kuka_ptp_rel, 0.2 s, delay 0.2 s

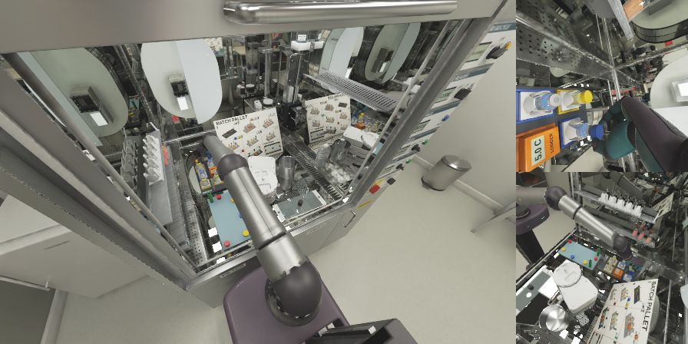R joints -5 76 -6 31 18 30 -55, 872 54 104, 28 -33 -90, 76 64 0, 13, tips 15 26 124, 15 64 125, 7 45 63, -10 43 56, -22 42 51. Torso joints 748. Base. Camera 17 120 785, 63 -29 -72, -42 -91 0

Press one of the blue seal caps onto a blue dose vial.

PTP_REL {A1 0.02, A2 0.50, A3 0.12, A4 -0.09, A5 0.01, A6 -0.41, A7 -0.11}
GRIP(0.0)
